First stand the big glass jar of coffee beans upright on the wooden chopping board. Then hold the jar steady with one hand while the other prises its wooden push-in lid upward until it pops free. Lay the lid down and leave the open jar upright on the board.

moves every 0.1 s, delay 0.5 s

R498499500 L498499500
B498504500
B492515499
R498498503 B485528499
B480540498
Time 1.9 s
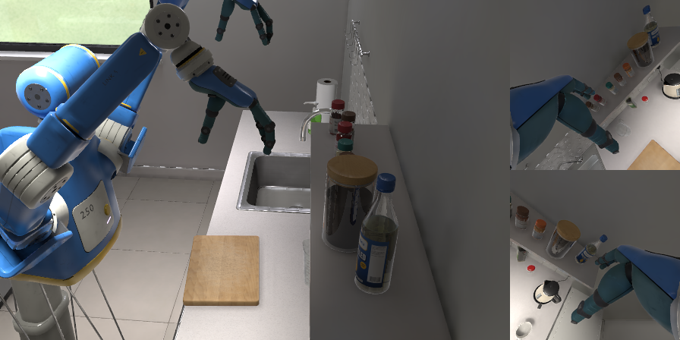C529 R493605459500600500597500477096t515488623i521606624m504606625e410610442 L494590570500600500403500523096t515512623i521394624m504394625e433600622

L495498522 B477547498
B475550498
B477545499
B481537499
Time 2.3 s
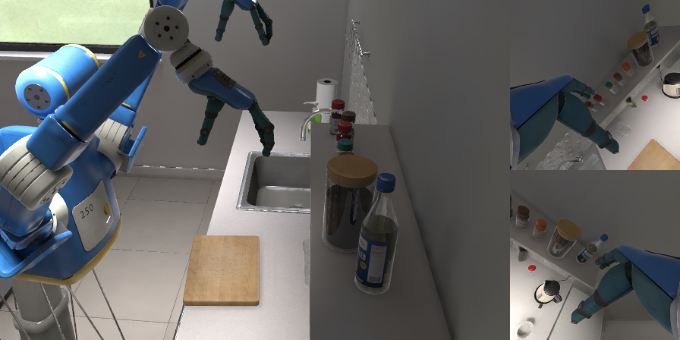C529 R492607461500600501597501477096t515488623i521606624m504606625e408610448 L493591571500600501403499523096t515512623i521394624m504394625e431600629

B486526499
B493511499
hold
hold
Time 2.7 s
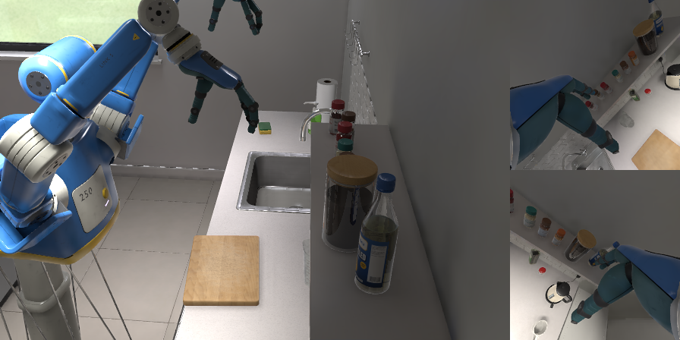C529 R485604490500600499597500476096t515488623i521606624m504606625e403609471 L486590601500600499403500524096t515512623i521394624m504394625e427600652

hold
hold
hold
hold
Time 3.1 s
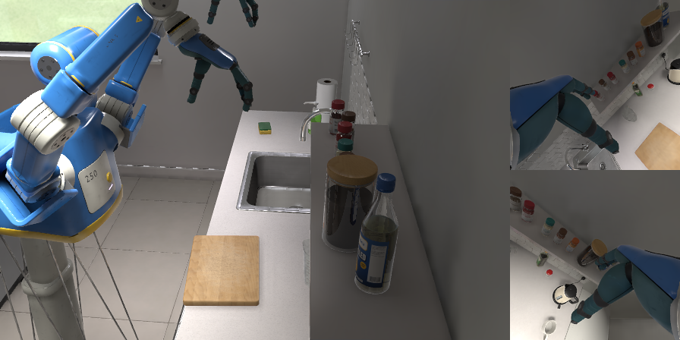C529 R484604500500600499597500476096t515488623i521606624m504606625e399610477 L486591611500600498403500524096t515512623i521394624m504394625e425599657

hold
hold
hold
hold
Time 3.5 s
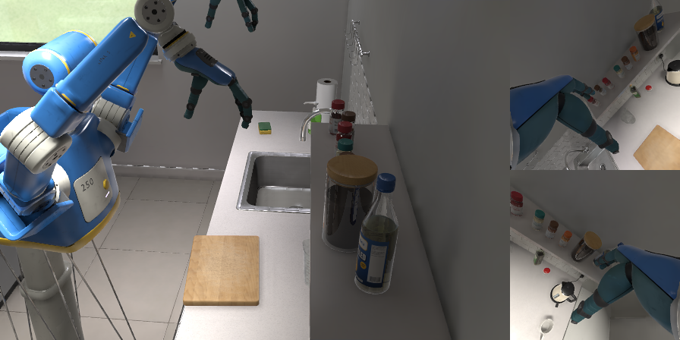C529 R483606489500600501597500476096t515488623i521606624m504606625e400610477 L485590599500600501403500524096t515512623i521394624m504394625e425599657

R498500491 L497498491i500499500 B500500500
Lt500505498i500493497m500497498
Lt500513494i500486493m500489494
R496498502 L497498502t500519488i500480486m500485490
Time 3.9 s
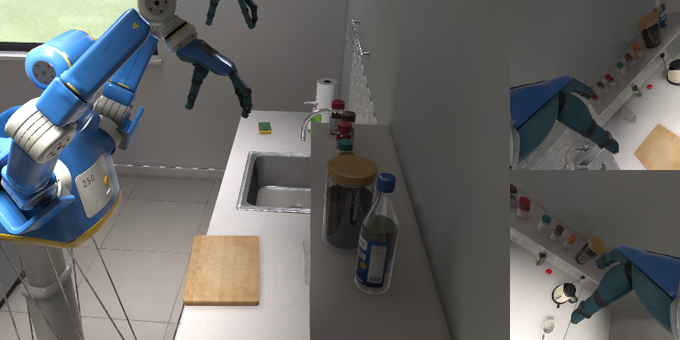C529 R484605498500600499597500476096t515488623i521606624m504606625e400610478 L486591608500600499403500524096t515512623i521394624m504394625e425600659

Lt500519487i500481485m500480486
Lt498511490m500486489
Lt498506494m500491493
Lt499502497m500497497
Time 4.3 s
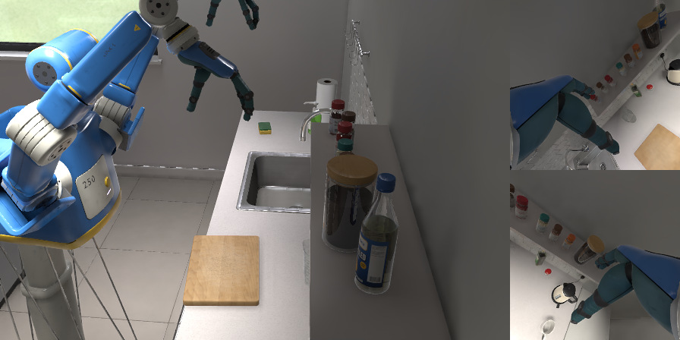C529 R484605494500600500597500476096t515488623i521606624m504606625e400610478 L485590605500600500403500524096t515517621i521390622m504390623e425600659

Lt501501498i500499499
Ri500501500
Rt500495498i500507497m500503498
Rt500487494i500517491m500511494
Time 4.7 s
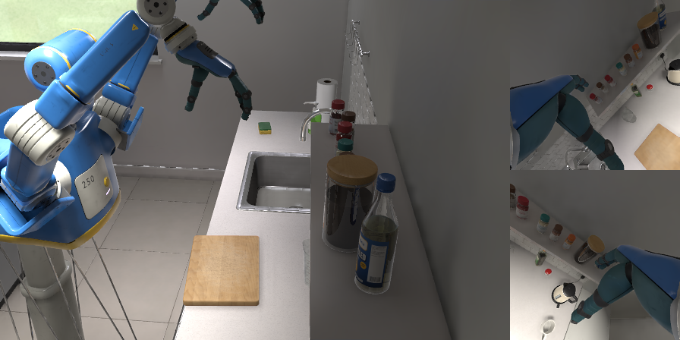C529 R483605496500600500597500476096t515488623i521606624m504606625e400610478 L485590606500600500403500524096t514535608i521371608m504371609e425600659

Rt500481488i500521486m500519488
Rt500482487i500518485m500519486
Rt499488489i500510489
Rm500507494
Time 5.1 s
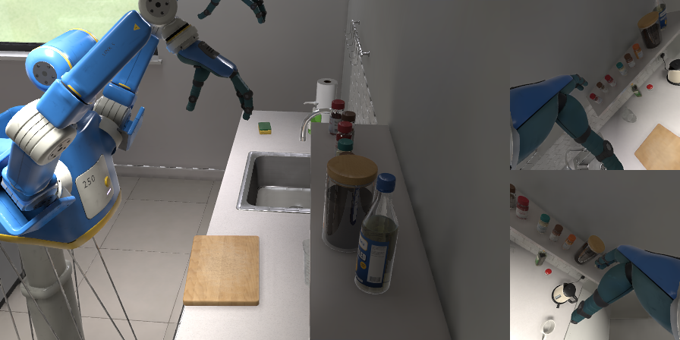C529 R484605495500600500597500476096t515487623i521606624m504607625e400610478 L486590606500600500403500524096t515536606i521370607m504370608e425600659

Rt500497497
hold
R499500499501500498500t501504504i500496504m500495504 L499502501500501500500t500496505i500505504m500505504
R503504496503502495500 L501510503500503500500
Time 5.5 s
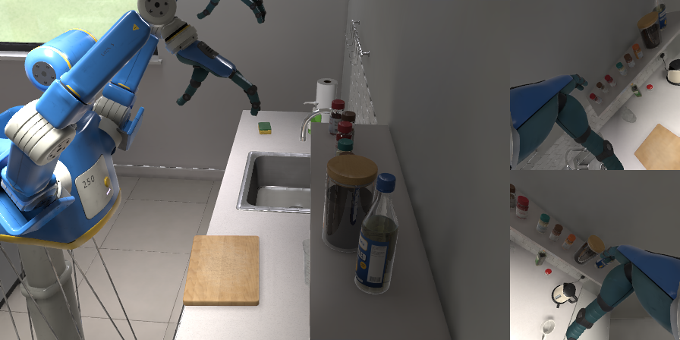C529 R483605495500600500597500476096t515466609i521627609m504627611e400610478 L485590606500600500403500524096t515536606i521370607m504370608e425600659

R509510490506505490500t500504504i500496504m500495505 L503521506500506501500t500496504i500505504m500505504
R516516485509507485500t500503503i500495504m500496504 L507534509500509502500t500497503i500504504m500504504
R522519481512509480500t500503502m500497502 L509545512500512502500t500497502i500504503m500504504
R526521479515509477500t500502501i500499501 L510555515499514502500t500497502i500504503m500504503e504529537
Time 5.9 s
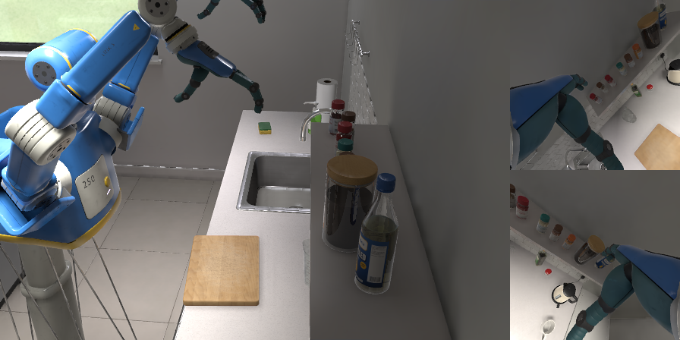C529 R484605495501600500597500476096t515464607i521629608m504629609e400610478 L486591606500600500403500524096t515535607i521371608m504371609e425600659

R529522477516509474500t500506503i500496502m500496501 L509561518499514502500t500497502i500503502e500532538
R530520477516508473500t500501501i500499500m500499500 L507563519500513502500t500497502e498534535
R531518478516506473500t500503502i500496502m500498501 L505562520500512501500t500498501i500502501m500502501e496533532
R533518477516504473500t500497498i500502500m500502500 L504563522500511501500t500502499i500500501m500500501
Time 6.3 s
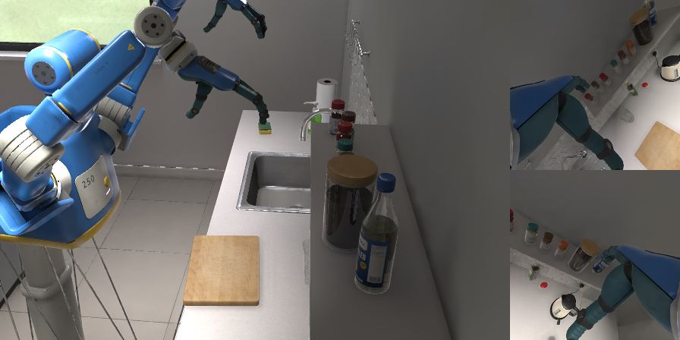C529 R491611490521597511593484466096t515469612i521623613m504623615e395617467 L488604609498600500407498536096t515530612i521377613m504377615e428607670

R535517476516501473500t500499499 L502562522500509500500t500498501i500502501m500501501
R536517475517498473500i500502499 L501562522500508499500t500490504i500507503m500504501
R533518476519497476500 L500561523500507499500t500499500i500499499m500500499
R525519480523497482500 L498561523500506499500i500497499
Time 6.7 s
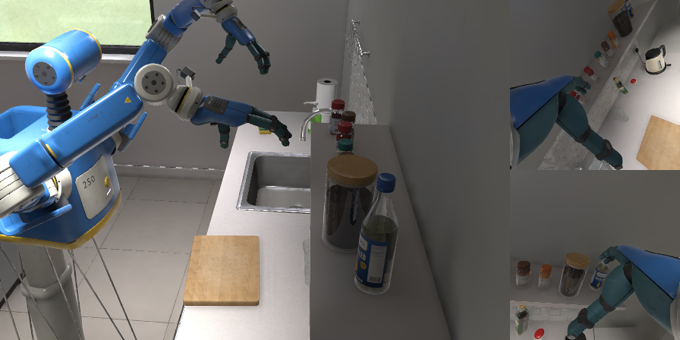C529 R506620481557578527577461449096t515473614i521620614m504621615e387629456 L492631617496600501416496553096t515527615i521380615m504380616e427621685

R515518486527500488500 L496561524499505499500m500497499
R504516492529505493500 L493561525499505499500m500499500
R496514498529511496500 L491559526500504499500
R492514502528515498500e507533497 L490559527500504499500
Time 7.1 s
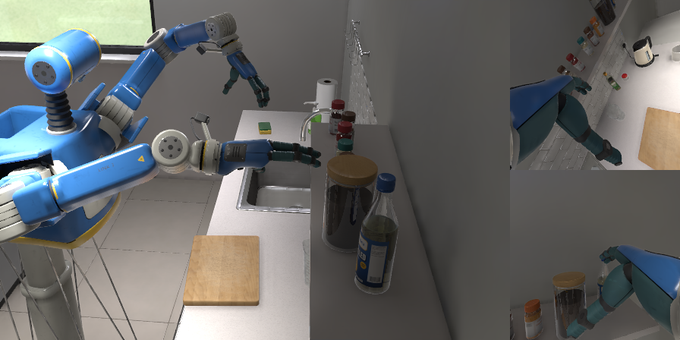C529 R522627471579544543561450439096t516472613i521622614m504622615e389641451 L493658626497600502423496563096t515522617i521384617m504382617e421635696

R494516507526516499500e512525501 L489559528499503499500e476520510
R502520514521514499500e522528507 L488560529499502499500e478520508
R511522518515510499500e530534512 L488557527500502499500e480516506
R517517515508506500500 L488554526
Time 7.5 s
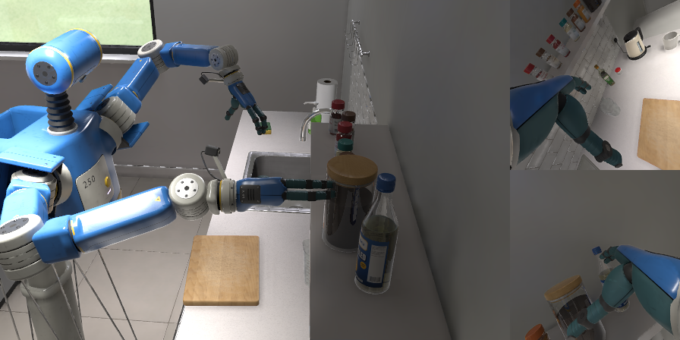C529 R526634467586515549551472419096t516472613i521622614m504623615e394658448 L492684636498600501428498569096t515526615i521380616m504380616e411646704

R517510509e523522513 L488547523
R511504504 L489536518500500500500e490498501
R504502501 L490524512e497494499
L492513507e500495499
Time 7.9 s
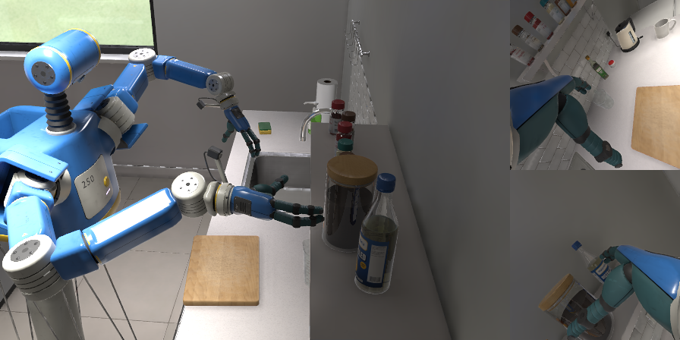C529 R527641471594500534534498406096t516472613i521622614m504623615e401670450 L487710648500600500430500572096t515526615i521380616m504380616e401654707

R497497499 L495506503e501497500
Le502498500
hold
hold
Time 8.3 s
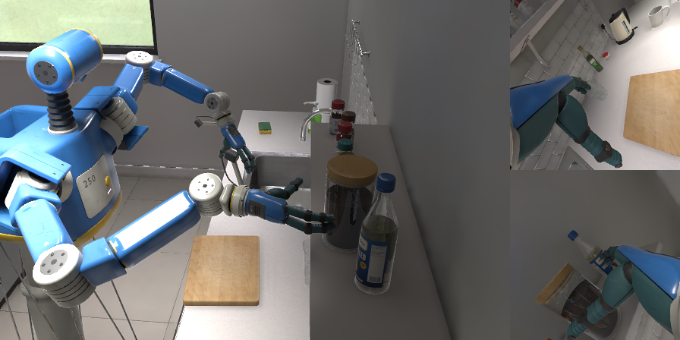C529 R533645474595501532532501405096t516472613i521622614m504623615e408676453 L484727656499600500431500572096t515526615i521380616m504380616e396654707

hold
hold
hold
R497498499 L497498499
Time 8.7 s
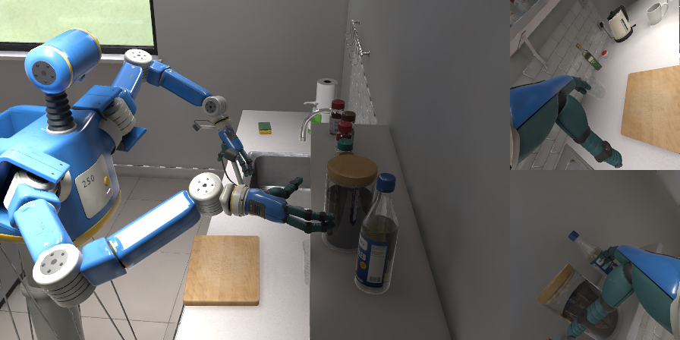C529 R532644474595500532532500405096t516472613i521622614m504623615e408676454 L482728657500600500431500572096t515526615i521380616m504380616e396653707

R496497499 L497497499
R496497498 L497497499
R497497498
hold
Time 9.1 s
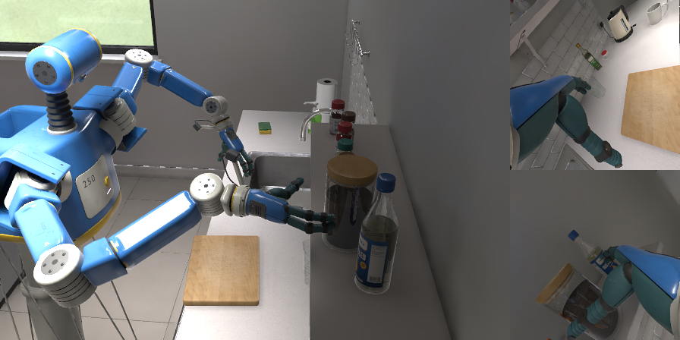C529 R533645474595500532532500405096t516472613i521622614m504623615e408676454 L483728657500600500431500572096t515526615i521380616m504380616e396653707

hold
R502499502t500502502i500495504m500494504
R508499504
R517500508i500494504m500494504
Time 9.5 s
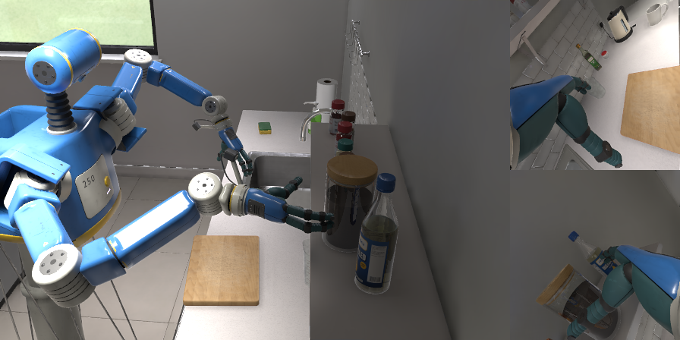C529 R532644474595500532532500405096t516472613i521622614m504623615e408676453 L482728657500600500431500572096t515526615i521380616m504380616e396654707

R525501511t500502501i500493504m500495503
R530501513t500503501m500495503e526499520
R530501513t500504502i500495503m500495503
R523500510t500504503i500496503m500495503
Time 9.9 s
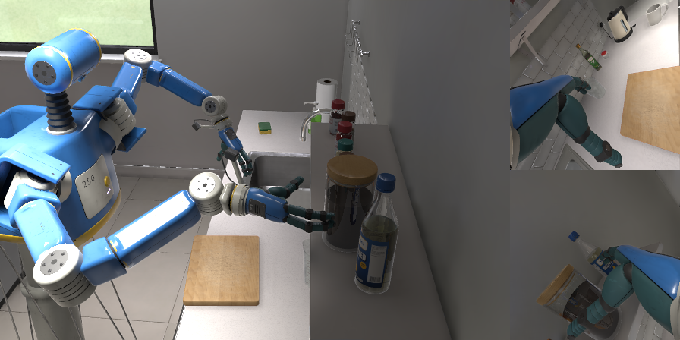C529 R534644475595500532532500405096t515473615i521619617m504618618e409676454 L482728657500600500431500572096t515526615i521380616m504380616e396654707

R515500507t500504503i500496503m500495503
R507499503t500504502i500494503m500495502
R503498501t500504502i500493503m500495501
Rt500506503i500498501m500495501
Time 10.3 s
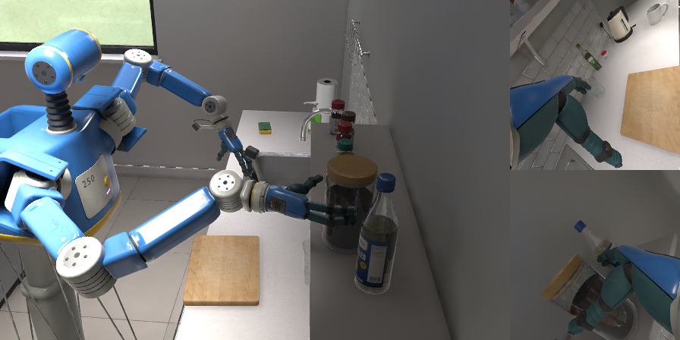C529 R546645479595500532532500405096t515477617i521612621m504612622e420676462 L482728657500600500431500572096t515526615i521380616m504380616e396653707

Rm500494500
Rm500495500
Rt500500499m500495500
Rm500494500
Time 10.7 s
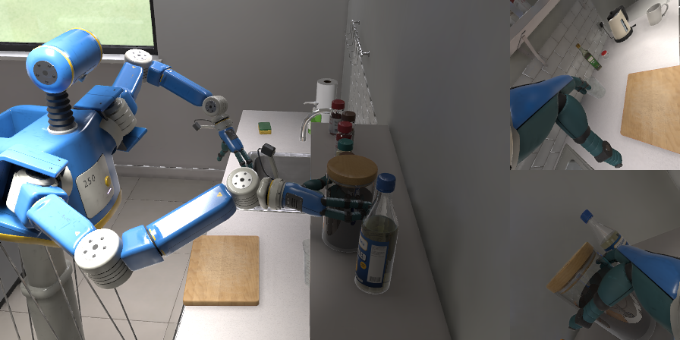C529 R551645481595500532532500405096t515482620i521607624m504606625e424676466 L482728657500600500431500572096t515526615i521380616m504380616e396653707

hold
Rt500506502i500495502m500498500
Rt500518505i500487504m500495501
Rt501529505i500480504m500491500
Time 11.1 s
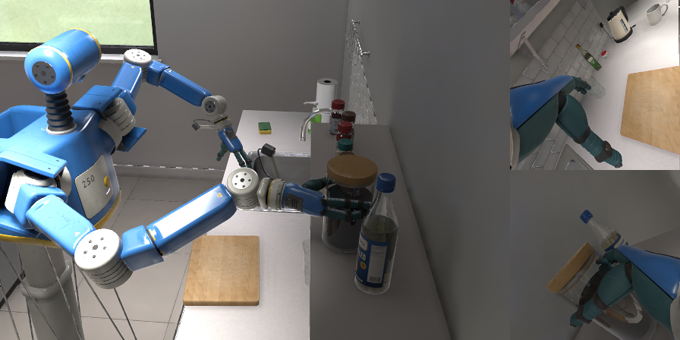C529 R551645481595500532532501405096t515484621i521608623m504600625e424676466 L482728656500600500431500572096t515526615i521380616m504380616e396653707

Rt501531504i500479504m500489500
Rm500488500
R499496501500500498500
R497491500501500496500m500486500
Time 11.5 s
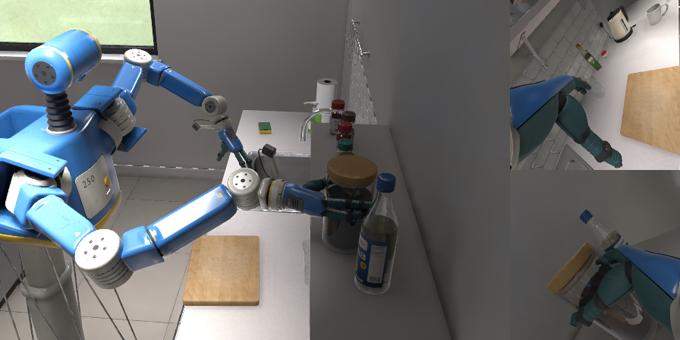C529 R551645481595500532532501405096t515486622i521605624m504597625e424676466 L482728656500600500431499572096t515526615i521380616m504380616e396653707

R493485498502500495500e500507501
R487479497501500496500e497505498
R484479497
R485481498500500498500t506525503i500479505m501483500
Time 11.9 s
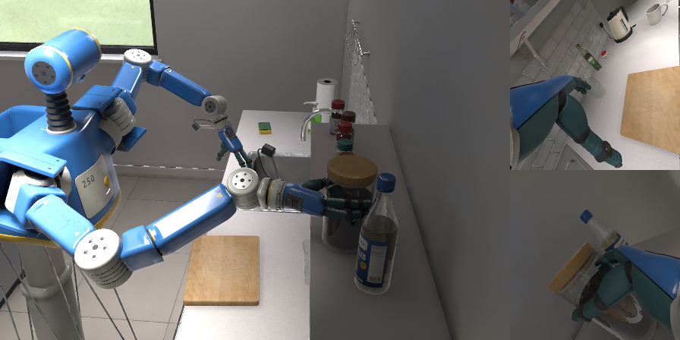C529 R551645482595499532532500405095t515490623i521602625m504598625e424676467 L482728657500600500431500572096t515526615i521380616m504380616e396653707

R488486499
hold
hold
hold
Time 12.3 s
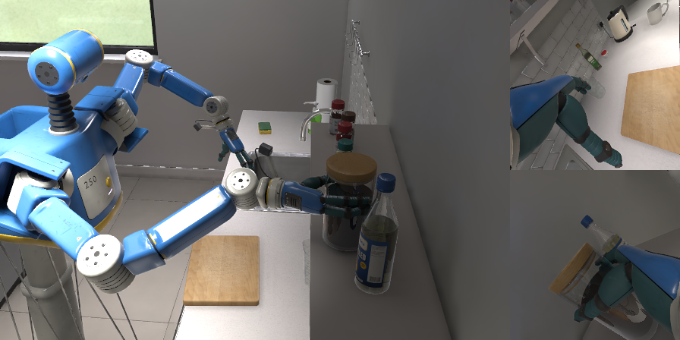C529 R549641480595495532532501405095t512492623i520604624m503600625e423678465 L483728656499600500431499572096t515526615i521380616m504380616e395654707

hold
hold
R494494502
R493493503t506525503i499476505m501484500
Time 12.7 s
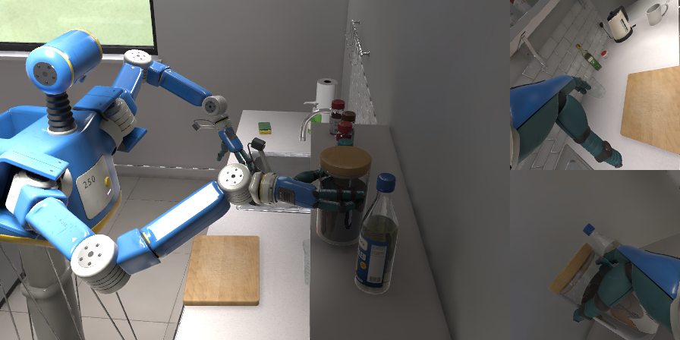C529 R547638480595494532532500405096t513491623i521607624m503599625e422678465 L482728656500600500431499572096t515526615i521380616m504380616e395654707

hold
hold
hold
R496496500
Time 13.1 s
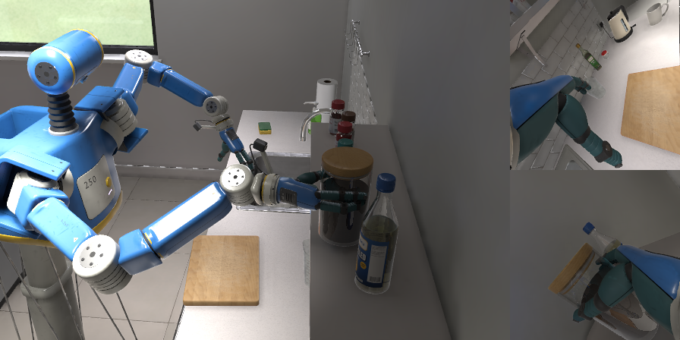C529 R547639480595494532532500405096t513490623i521607624m503599625e422678465 L483728656499600500431499572096t515526615i521380616m504380616e395654707

hold
R492493503500499500500
R486491506
R478488510500497500500
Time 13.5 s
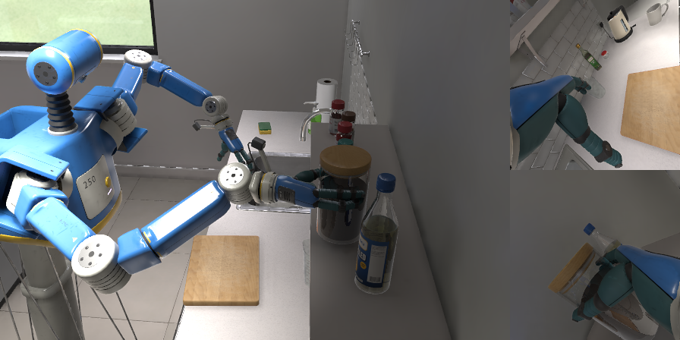C529 R547638480595494532532500405096t514490623i519605624m503599625e422678465 L482728656499600500431499572096t515526615i521380616m504380616e395654707

R471487514500494501500
R462487521499489500500e477496481
R456490526499485500500t504524503i500477505e471497478
R454496531500483500500e470497479
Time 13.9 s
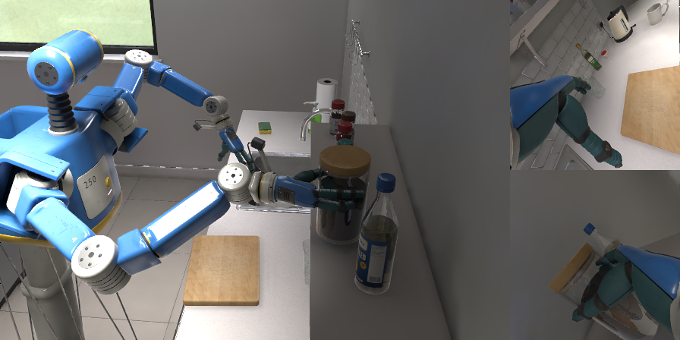C529 R545638481594494533533501405096t514490623i519605624m503599625e421678464 L483728656499600500431499572096t515526615i521380616m504380616e395654707

R457503534500482501500
R462512538500482501500
R467517540500483500500
R473524541500484500500
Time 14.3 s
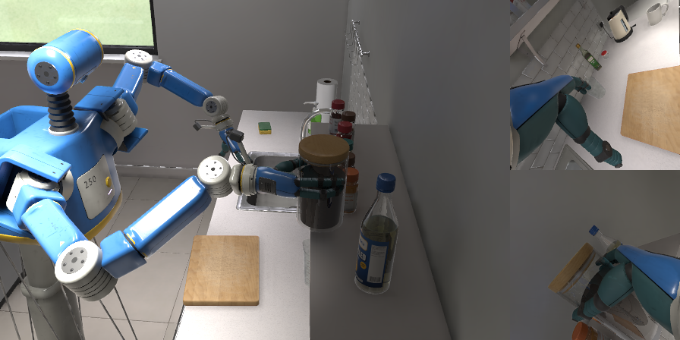C529 R532635490589495546546500411096t514490623i519606624m503599626e412677456 L483728656499600500431499572096t515526615i521380616m504380616e395654707

R476527540500485500500t503524503e490515497
R478530540500487500500e494519500
R479531539500489500500e499523504
R481533539500489500500e501527506
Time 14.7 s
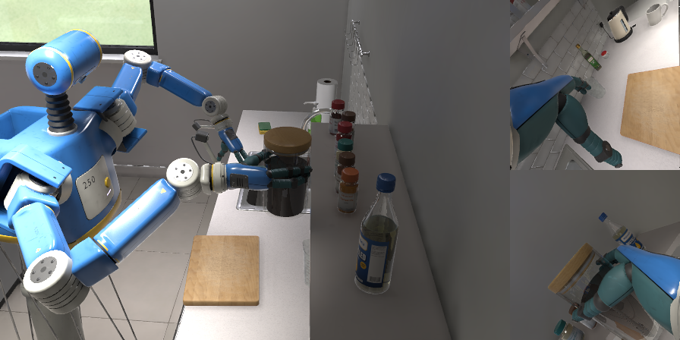C529 R516640505575495566566501425096t514490623i519607624m503599626e402679451 L482728656500600500431499572096t515526615i521380616m504380616e395654707

R482533538500490500500e502528508
R483534538500490500500e503529511
R484535538500491500500e502531512
R484537538500491499500e502532515
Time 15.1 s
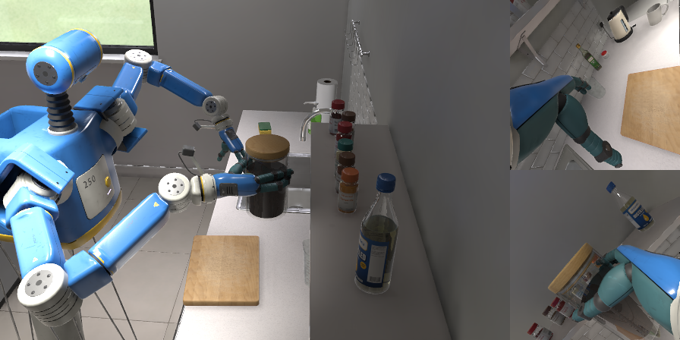C529 R507654522561495579579501439096t514490623i519607624m503599626e399688451 L483728656499600500431499572096t515526615i521380616m504380616e396654707

R485537537500492500500t504523503i500474505e501532516
R485537536500492500500e501531518
R485538536500492500500e500531519
R486539535499493500500e499530521
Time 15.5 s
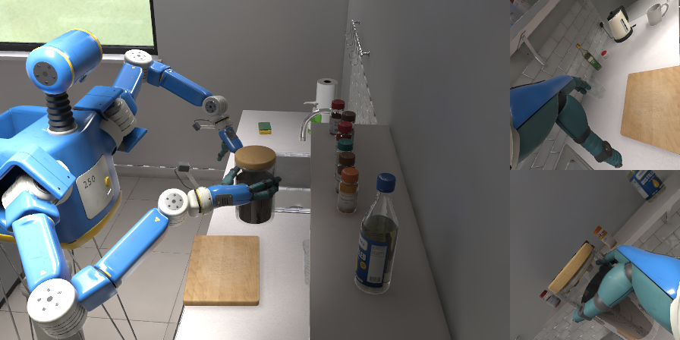C529 R501670539550495587587501450096t513490623i519607624m503599626e400701455 L482728657500600500431499572096t515526615i521380616m504380616e396654707

R487538535500493500500e497529522
R487539535500493500500e496528523
R487540534500493500500e495527524
R488540533500494500500e494526524
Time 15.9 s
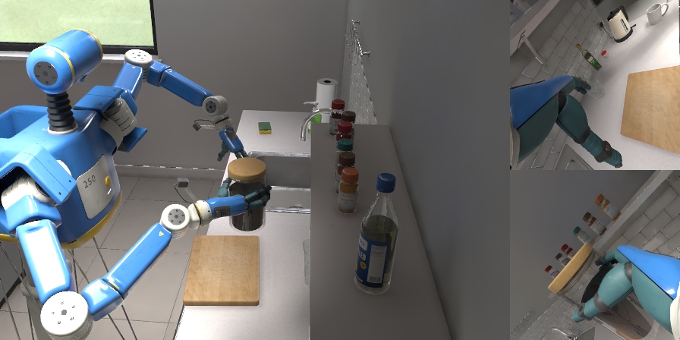C529 R496687554540495592592501460096t513490623i519604624m502599626e400716463 L482728657499600500431499572096t515526615i521380616m504380616e396654707

R488541532500494500500e494524525
R488541532500494500500e493523526
R488541531500494500500e493521527 L497497499
R488541531499494500500e492519528
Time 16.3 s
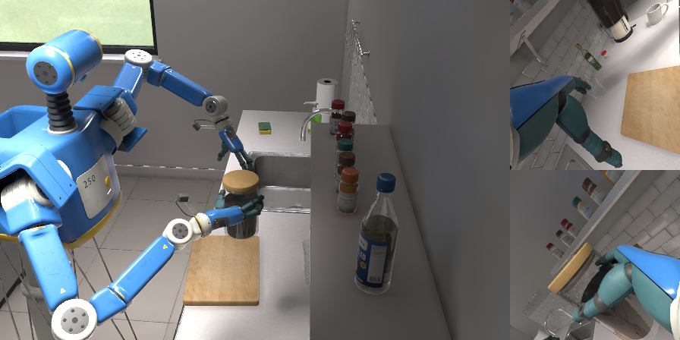C529 R491705569530495595595501470096t514490623i519604624m502599626e398728473 L483728657499600500431499572096t515526615i521380616m504380616e396654707

R489542530499495500500e492518530
R490542528500495500500e492516530
R489544528500495500500e493515532
R490544526500495500500e493513533
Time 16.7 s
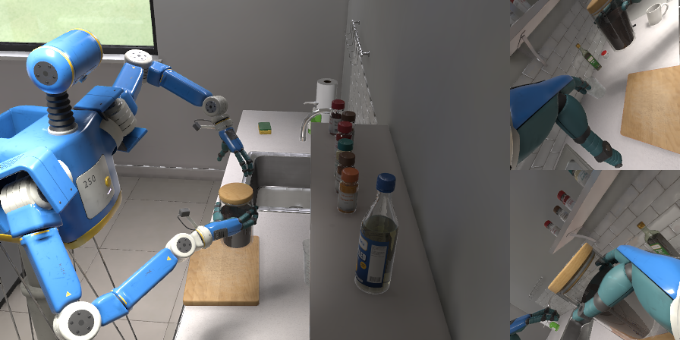C529 R487724583522494597598501478096t514490623i519604625m503599626e394739484 L482728657499600500431499572096t515526615i521380616m504380616e396654707

R490545525500496500500e494512534
R491548524500496500500e496510536
R491548522500496500500t503522503m502484500e498507536
R494536515
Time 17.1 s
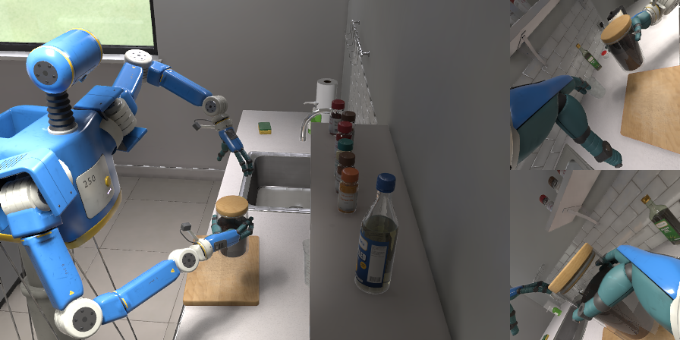C529 R483744596515495599599500485096t514490623i519604625m502599626e390746498 L482728657499600500431500572096t515526615i521380616m504380616e396654707

R494530510499498500500
R496520504
R497513501499499500500
R498507500498500500500
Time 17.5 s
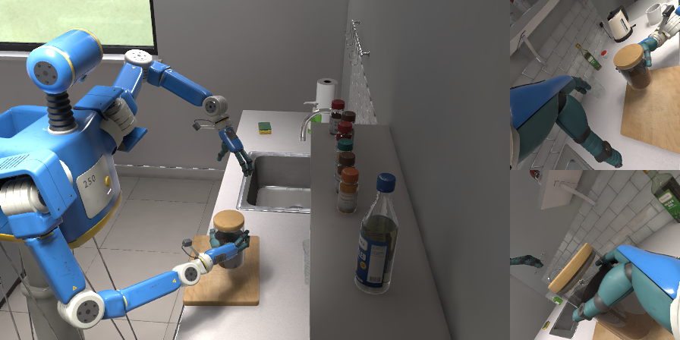C529 R481764606509494599600500491096t513490623i519604625m503599626e387751512 L482728657499600500431499572096t515526615i521380616m504380616e396654707

R498503499497500500500
R498499499497500500500
R497500499497500500500
hold
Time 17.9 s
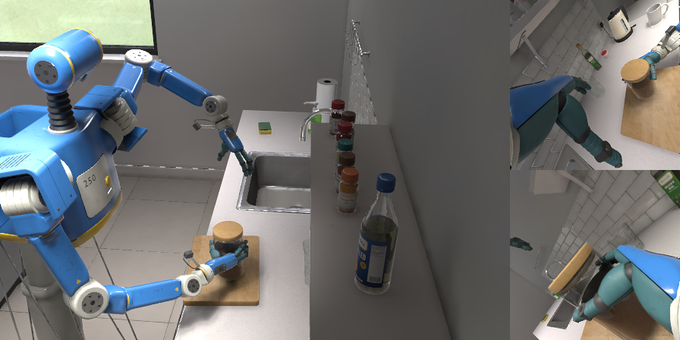C529 R479775609507495600600500493096t513490623i519604625m503599626e388751520 L482728657499600500431500572096t515526615i521380616m504380616e396654707

hold
hold
hold
R499497500
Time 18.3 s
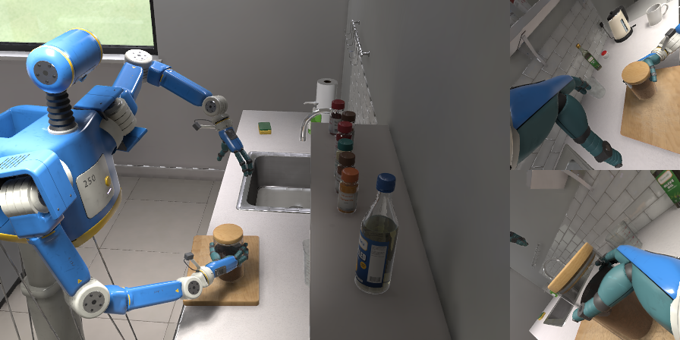C529 R480777609507499600600500493096t514490623i520604625m503599626e388751519 L482728657500600500431499572096t515526615i521380616m504380616e396654707

hold
Rt500521503i500476505
hold
Rt500520503i500476504m501485500
